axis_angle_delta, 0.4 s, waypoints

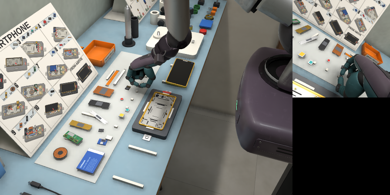R 472 -173 27, 1 12 -99, 100 -1 1, 0, tips 18 36 107, 19 56 107, 7 45 65, -10 41 58, -22 41 52. Camera 189 556 674, 25 -71 -66, -94 -34 1

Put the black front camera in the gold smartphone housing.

position: -9.9 0.6 0.6; rotation: -0.06 0.00 1.00 1.0; thumb: 0.0 0.4 -0.2; index: 0.1 -0.3 -0.2; middle: 0.0 0.0 0.0; ring: 0.0 0.0 0.0; little: 0.1 -0.1 0.0
